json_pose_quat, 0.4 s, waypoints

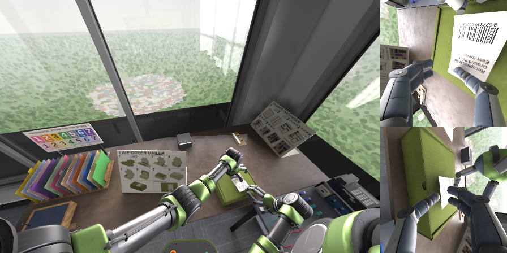R 383 -351 114, 69 53 -50, 50 14 85, 15, tips 0 -17 146, 12 15 146, -12 15 146. L 496 -339 112, 14 -66 -74, -28 69 -67, 40, tips 0 30 146, 12 -28 147, -12 -28 146. Base. Camera 112 -3 896, 73 -1 -69, -2 -100 0
{"right": {"position": [0.383, -0.351, 0.114], "rotation": [0.178, 0.456, 0.735, 0.470], "gripper": 0.015, "thumb": [0.000, -0.017, 0.146], "index": [0.012, 0.015, 0.146], "middle": [-0.012, 0.015, 0.146]}, "left": {"position": [0.496, -0.339, 0.112], "rotation": [0.016, -0.159, 0.918, -0.363], "gripper": 0.040, "thumb": [0.000, 0.030, 0.146], "index": [0.012, -0.028, 0.147], "middle": [-0.012, -0.028, 0.146]}, "base": [0.000, 0.000, 0.000]}

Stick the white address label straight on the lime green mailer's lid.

{"right": {"position": [0.359, -0.401, 0.123], "rotation": [0.232, 0.519, 0.679, 0.465], "gripper": 0.014, "thumb": [0.000, -0.016, 0.146], "index": [0.012, 0.016, 0.146]}, "left": {"position": [0.482, -0.336, 0.123], "rotation": [0.012, -0.161, 0.920, -0.358], "gripper": 0.068, "thumb": [0.000, 0.057, 0.146], "index": [0.012, -0.027, 0.146], "middle": [-0.012, -0.027, 0.146]}}
